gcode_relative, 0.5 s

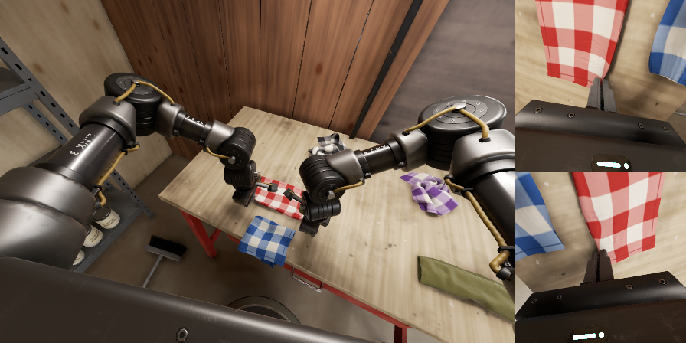R 436 -102 840, 25 -7 -97, 93 -26 26, 2. L 493 105 841, 25 -7 -97, -93 26 -26, 2. Base. Camera 125 14 1444, 63 12 -77, 18 -98 0

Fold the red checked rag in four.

T1 G91 G1 X-3.2 Y0.8 Z0.4 A0.7 B2.2 C0.0 S8.4
T2 G91 G1 X-2.8 Y0.6 Z0.1 A0.5 B2.3 C0.0 S17.4
